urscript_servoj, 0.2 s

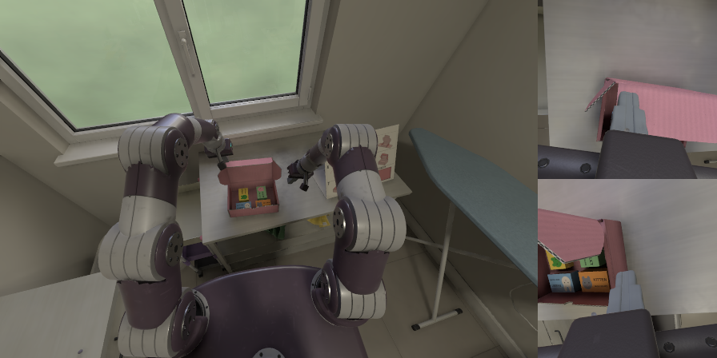R joints 8 29 36 81 46 28 -48, 532 -185 156, 27 30 -92, 3 -95 -30, 0. L joints -10 34 14 78 5 32 5, 604 86 265, 36 -10 -93, -4 -99 9, 0. Torso joints 722. Base. Camera 18 -14 841, 61 -9 -78, -14 -99 0
servoj([0.1471, 0.5093, 0.6313, 1.4125, 0.7989, 0.4847, -0.8314]) # right
rq_move(255) # right
servoj([-0.1667, 0.5942, 0.2473, 1.3675, 0.0789, 0.5534, 0.0896]) # left
rq_move(255) # left
set_torso([0.722])
set_base([0.000, 0.000, 0.0000])

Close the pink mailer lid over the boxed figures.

servoj([0.1528, 0.5348, 0.5771, 1.3287, 0.8297, 0.5084, -0.7966]) # right
servoj([-0.0151, 0.6038, 0.3296, 1.3731, 0.5036, 0.4729, -0.3418]) # left
set_base([0.000, 0.000, -0.0005])
